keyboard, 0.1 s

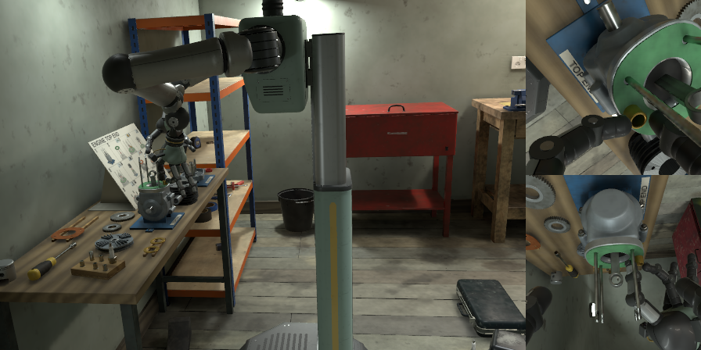R -378 368 1729, -9 70 -71, 99 0 -13, 100, tips 0 -60 145, 23 102 129, 0 58 147, -23 103 129. L -340 446 1573, -25 94 21, -70 -33 63, 15, tips 0 38 145, 23 -105 127, 0 6 136, -23 -104 128. Base. Camera 596, -1 27 96, 100 5 0

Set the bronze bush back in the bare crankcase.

L> x1 thumb 0 -3 0
